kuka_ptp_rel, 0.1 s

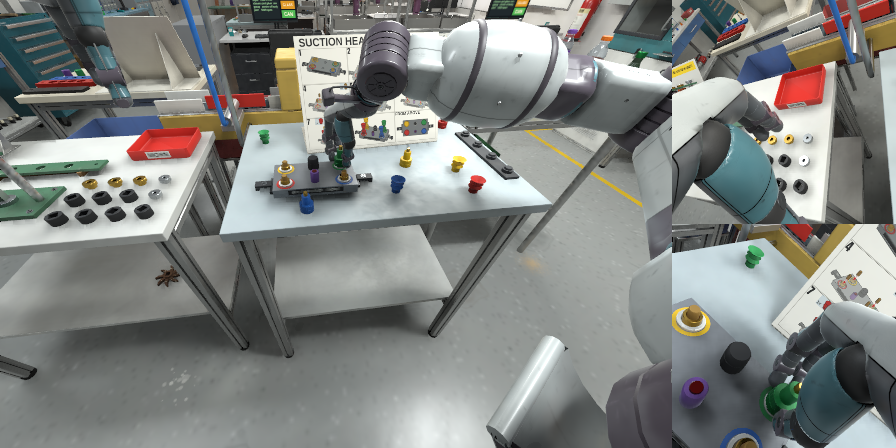R joints 126 80 -84 124 62 -76 61, 672 -406 56, 0 0 -100, 97 -25 0, 22, tips 15 36 153, 36 76 154, 9 80 155. L joints 139 24 -74 99 69 -98 70, 768 -44 265, 0 0 -100, -100 0 0, 119, tips 22 14 152, 30 -130 154, 6 -130 154. Torso joints 283. Base. Camera 241 -50 374, 55 -44 -71, -62 -78 0

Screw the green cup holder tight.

R: PTP_REL {A1 -0.02, A2 -0.03, A3 0.00, A4 0.04, A5 -0.04, A6 -0.04, A7 0.06}
R: GRIP(22.5)
R: SET_thumb({thumb_x 0.2, thumb_y -1.1, thumb_z 0.1})
R: SET_index({index_x 0.6, index_y 1.4, index_z 0.2})
R: SET_middle({middle_x 0.2, middle_y 1.1, middle_z 0.2})
